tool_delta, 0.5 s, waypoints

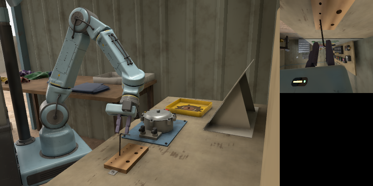R -64 308 712, -17 78 -60, 98 9 -15, 20. Base. Camera 405, -1 24 97, 100 4 0

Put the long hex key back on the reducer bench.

R499494523499501500500 B500500500
